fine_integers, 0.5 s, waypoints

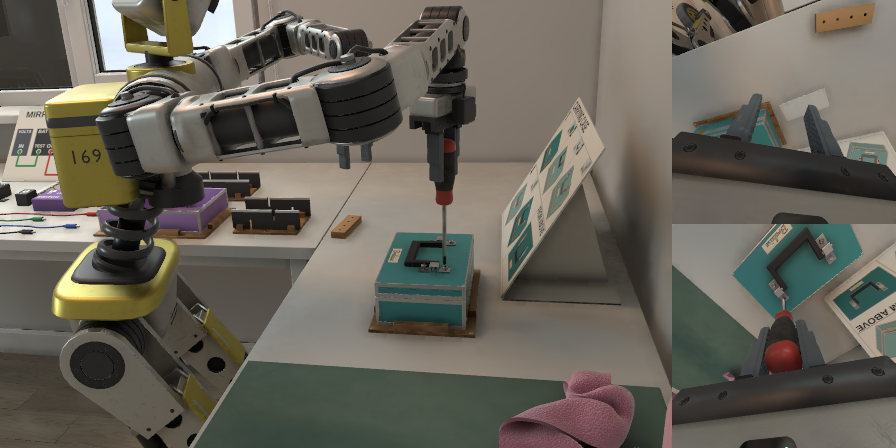R 460 -82 249, -1 1 -100, 67 74 0, 29. L 341 201 201, 0 0 -100, 71 71 0, 52. Base. Camera 281 -1114 552, 1 94 -34, 100 -3 -6
46032,-8212,24899,-11333,-29192,-51,2912,34078,20084,20137,-12027,-29011,-54,5192,0,0,0

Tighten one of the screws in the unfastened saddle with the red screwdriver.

46055,-8147,24233,1426,-31273,156,39,34077,20020,20116,-12027,-29010,-53,5192,-58,6,-4
